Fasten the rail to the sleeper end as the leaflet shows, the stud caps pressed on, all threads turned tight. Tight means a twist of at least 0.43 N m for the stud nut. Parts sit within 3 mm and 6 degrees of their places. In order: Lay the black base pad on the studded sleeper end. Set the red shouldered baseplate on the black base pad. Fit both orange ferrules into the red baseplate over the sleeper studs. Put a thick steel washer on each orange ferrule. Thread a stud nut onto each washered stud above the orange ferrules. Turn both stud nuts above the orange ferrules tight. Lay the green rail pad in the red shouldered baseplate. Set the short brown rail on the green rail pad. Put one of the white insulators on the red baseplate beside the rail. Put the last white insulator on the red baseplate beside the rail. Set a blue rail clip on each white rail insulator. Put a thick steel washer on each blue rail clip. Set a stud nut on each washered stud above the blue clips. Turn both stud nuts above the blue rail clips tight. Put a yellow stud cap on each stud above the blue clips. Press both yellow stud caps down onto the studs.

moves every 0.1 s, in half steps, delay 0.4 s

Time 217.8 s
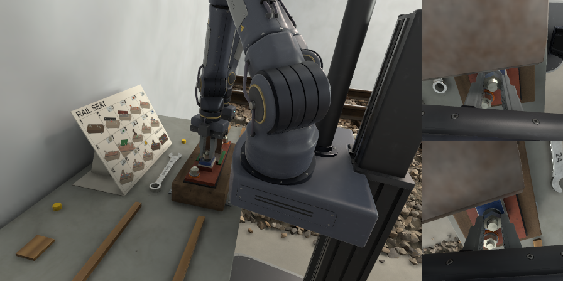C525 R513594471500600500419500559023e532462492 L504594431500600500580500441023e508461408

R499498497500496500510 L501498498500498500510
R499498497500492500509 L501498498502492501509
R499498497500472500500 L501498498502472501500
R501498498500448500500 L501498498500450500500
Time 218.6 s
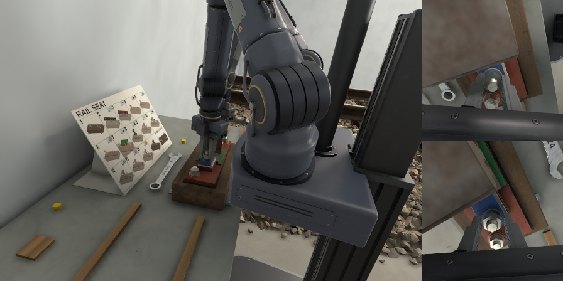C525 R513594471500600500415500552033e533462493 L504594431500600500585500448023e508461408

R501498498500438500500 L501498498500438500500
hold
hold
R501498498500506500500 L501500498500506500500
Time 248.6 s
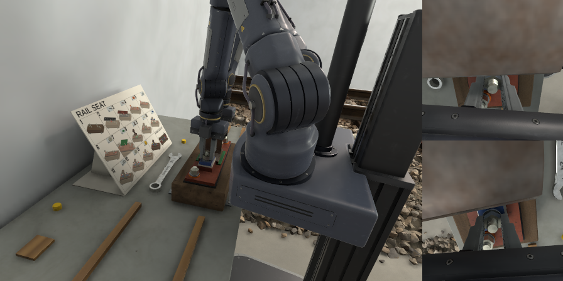C525 R513595471500600500415500552023e532464495 L504595431500600500585500448023e508462409

R499498497500498500510
R499498497500492500509
R499498497500472500500 L501498498500500500500
R499498497500448500500
R503498499502420501500
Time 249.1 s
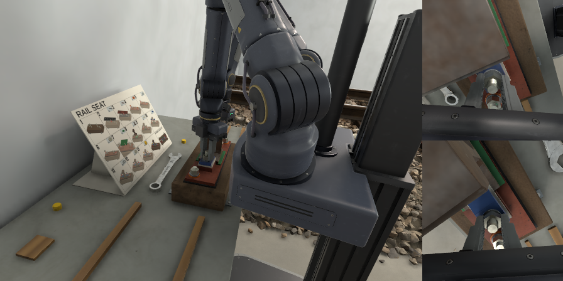C525 R513595471500600500426500568023e532464494 L504595431500600500573500432023e506462408

R503500499502398501500
R502500497500390500500
R501498498500396500468
R501498498500434500500
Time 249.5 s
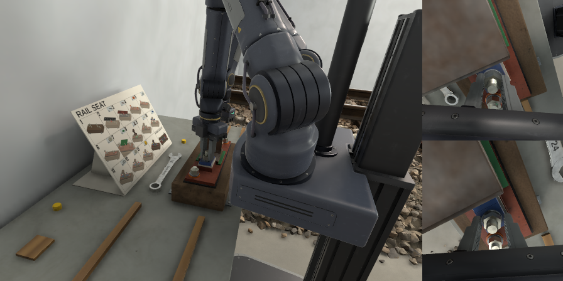C525 R513595471500600500411500546032e533465496 L504595431500600500573500432023e506462408

hold
hold
R501498498500506500500
R501498498500526500500
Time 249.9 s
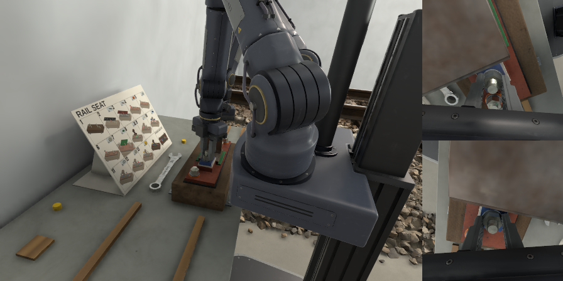C525 R513595471500600500403500474024e534467499 L504595431500600500573500432023e506462408

R501498498500552500500e498498496 L499498497500500500510
R501498498500578500500 L499498497500498500509
R501498498500600500500 L499498497500492500500
R501498498500610500500 L499498497500472500500
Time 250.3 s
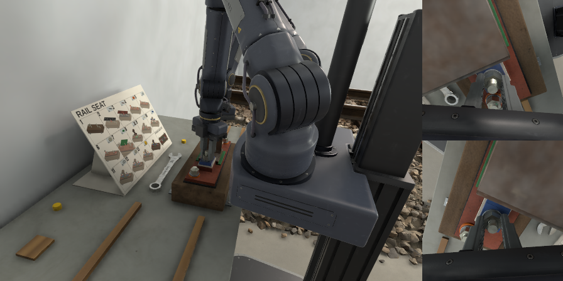C525 R513595471500600500404500474023e534467499 L504595431500600500573500432023e506462408

R501498498500606500510e494492482 L501500498500448500500
R501498498500564500509 L503500499500424500500
R501498498500518500500 L503498499500404500500
R501498498500478500500 L501498498500392500500
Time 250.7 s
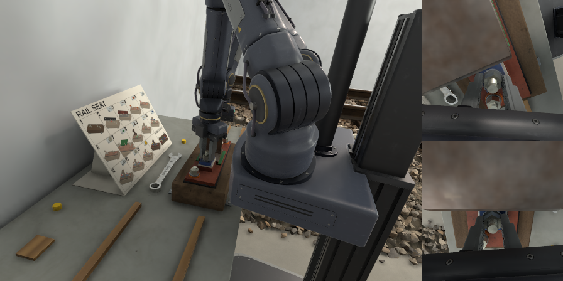C525 R513595471500600500406500534023e533465496 L504595431500600500577500436032e507461408

R501500498500450500500 L501500498500398500468
R501500498502422501500 L501500498500438500500
R501498498502400501500
R502498497500392500500 L500498496500500500500
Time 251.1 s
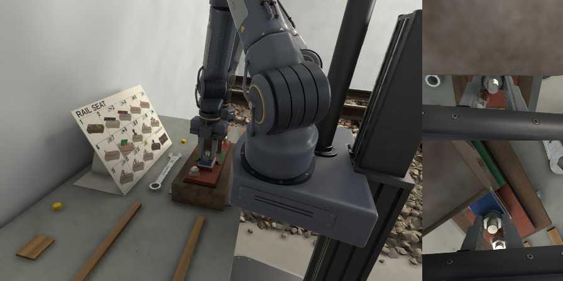C525 R513595471500600500423500564033e533465495 L504595431500600500600500491032e512461411

R501498498501398498468
R501500498500438500500
hold
hold
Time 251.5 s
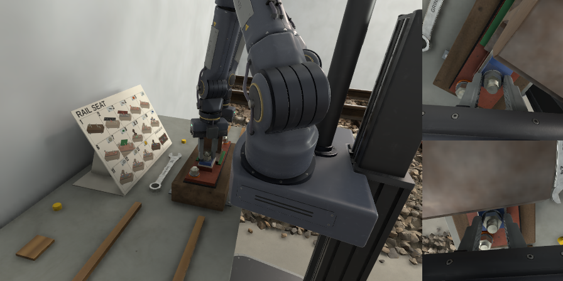C525 R513595471500600500400500508032e534466498 L504595431500600500596500528024e515461412

R501500498502504501500 L501498498500504500500
R501500498502522501500 L501498498500522500500
R501500498500542500500 L501500498500540500500
R501500498500548500500 L501500498500544500500
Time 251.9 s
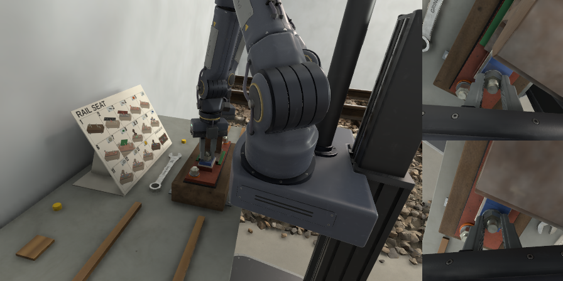C525 R513595471500600500404500471023e535467500 L504595431500600500596500527023e514461412

R501500498500544500500 L501500498500542500500
R501500498500536500500 L501500498502534501500
R501500498500528500500 L499500497502524501500
L499500497500512500500
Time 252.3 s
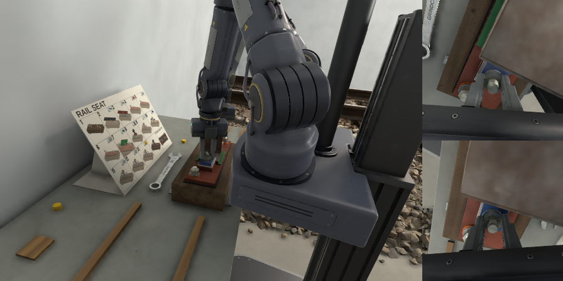C525 R513595471500600500400500490023e534466498 L504595431500600500600500509023e513461411

R501500498500510500500
hold
hold
L499498497500514500500
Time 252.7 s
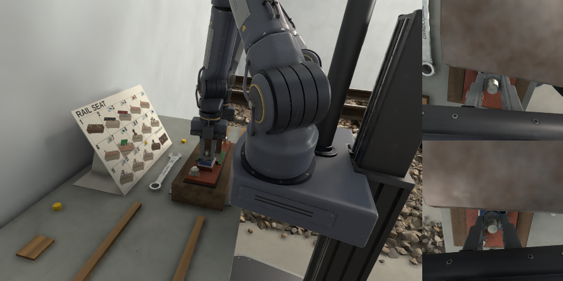C525 R513595471500600500401500511023e534466497 L504595431500600500599500487023e511461410

L499498497500530500500
L499498497500544500500
L499498497500558500500
L499498497500566500500e487500494
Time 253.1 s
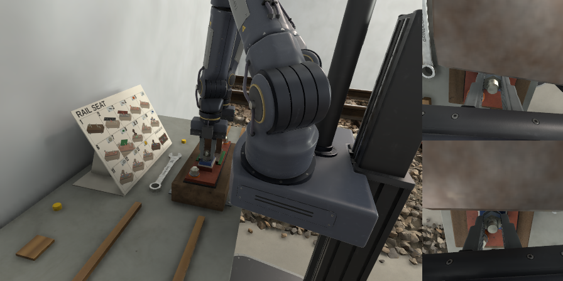C525 R513595471500600500401500512023e534466497 L504595431500600500599500485023e511461410

L499498497502562501510
L499498497502536501509
L499498497500506500500
L501498498500476500500
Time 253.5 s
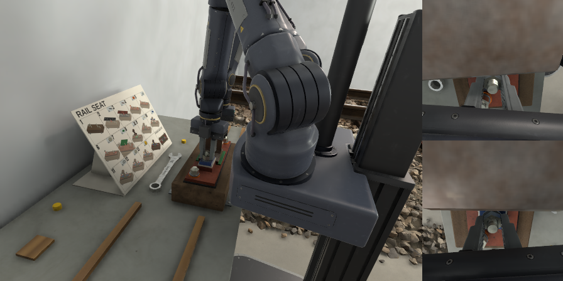C525 R513595471500600500401500512023e534466497 L504595431500600500587500451023e508462409

L501500498500450500500
L501500498500420500500
L501498498500400500500
L501498498500392500500
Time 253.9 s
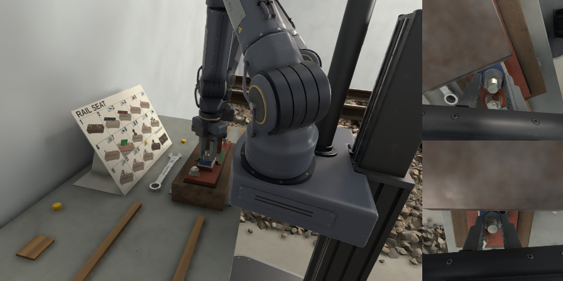C525 R513595471500600500401500512024e533466497 L504595431500600500576500435032e507461409

L501500498500398500468
L501500498500438500500
hold
hold
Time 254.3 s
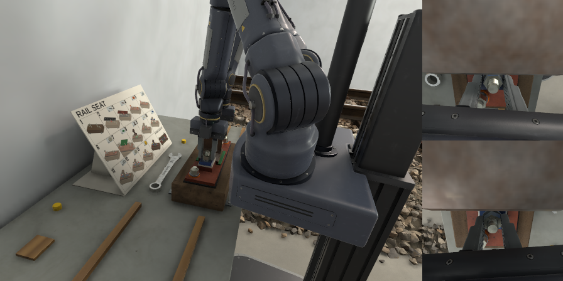C525 R513595471500600500401500512024e533466497 L504595431500600500600500491032e513461411

L501500498500506500500
L501500498500522500500
L501500498500542500500
L501500498502548501500
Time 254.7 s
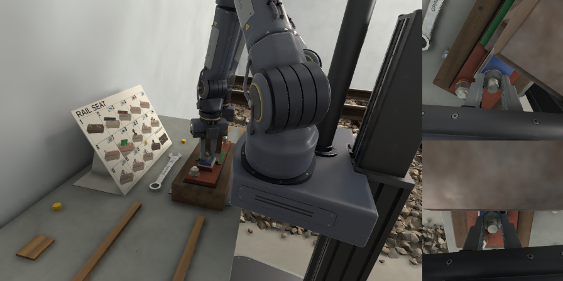C525 R513595471500600500401500513024e533466497 L504595431500600500596500529023e515461412

L501500498502544501500
L501500498500536500500
L501500498500526500500
L501500498500516500500
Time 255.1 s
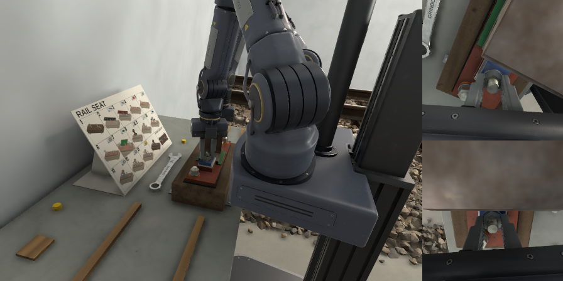C525 R513595471500600500401500513024e533466497 L504595431500600500600500510023e513461411

hold
hold
R501500498500502500510 L501500498500506500510
hold
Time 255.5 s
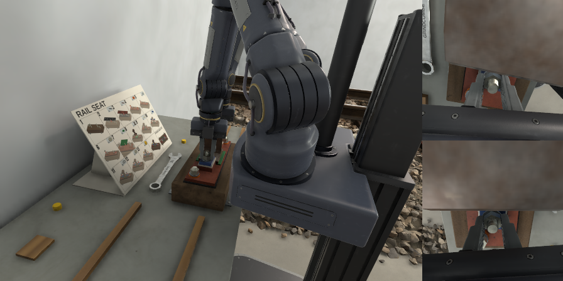C525 R513595471500600500401500513023e533466497 L504595431500600500599500489023e512461411

hold
hold
hold
hold
R502486497 L501486498
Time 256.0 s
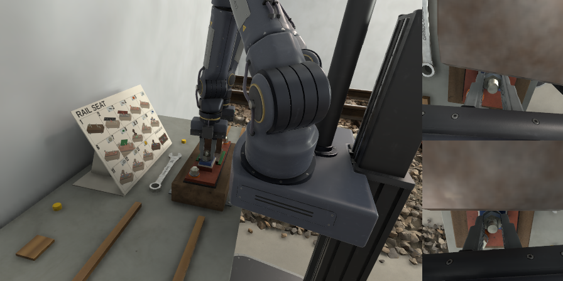C525 R513595471500600500401500513023e534466497 L504595431500600500599500487033e512461411

R502466497 L501464498
R501454498500500500507 L502452497500500500507
R501454498 L500452496
R494462506500502500500 L490460494
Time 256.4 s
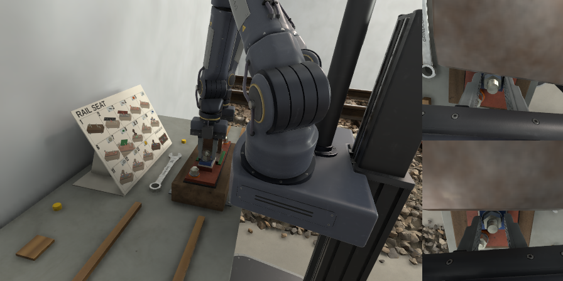C525 R513595471500600500401500514033e534465497 L504595431500600500599500486033e512461410

R485468521500508500500 L470464488500498500500
R469486542500514500500 L440476479500494500500
R453512565500520500500 L410496467500492500500
R438532584500524500500 L386516460500492500500
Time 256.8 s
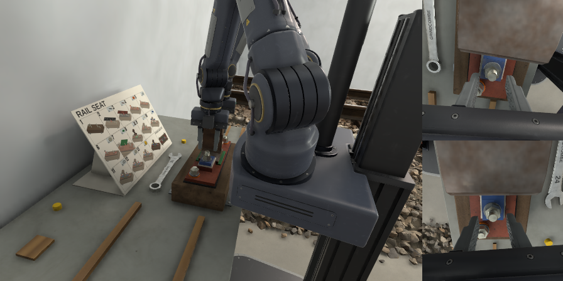C525 R513586471500600500401500514040e543460497 L504585430500600500599500486040e514454402

R433544593502528501500 L378528457500492500500
R431548596502528501500e470564545 L378530454499492502500
R432548594502528501500 L379530453501490503500
R434550595502528501500 L379530456502490501500e429542475
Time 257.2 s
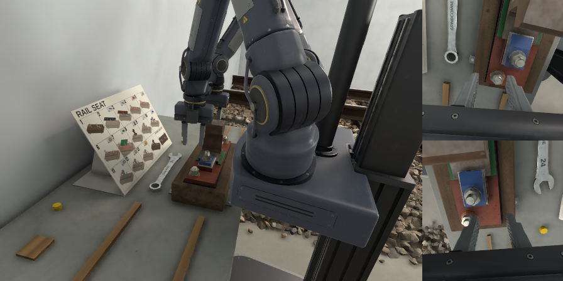C525 R503587484500600499404500527040e544464503 L486584425501600500600499491040e502454395

R433554593502528501500 L379530456500492500500e430548476
R440560585500526500500 L375532455499492502500
R453562565500520500500 L378530457499490502500
R469558542502514501500 L377530456502490501500
